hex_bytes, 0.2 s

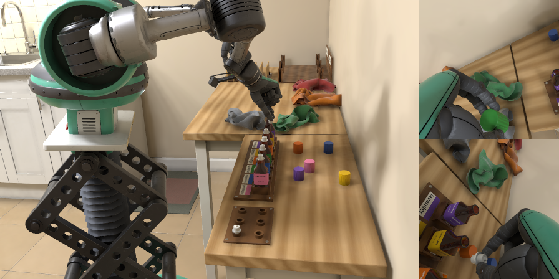R 160 385 1189, 37 92 -15, 37 0 93, 2, tips 16 35 124, 16 58 126, 6 45 62, -10 43 55, -22 41 51. L 69 275 1394, -1 100 -1, -99 -1 -10, 22, tips 15 -27 125, 24 -63 126, 6 -64 125, -10 -42 58, -22 -41 52. Camera 524, -2 35 93, 100 7 0

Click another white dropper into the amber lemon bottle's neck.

89A89D80D79E761769FE9800800800800800800800800800800800800800800800800800800800800800ECD800800800800800800800800800800800800800800800
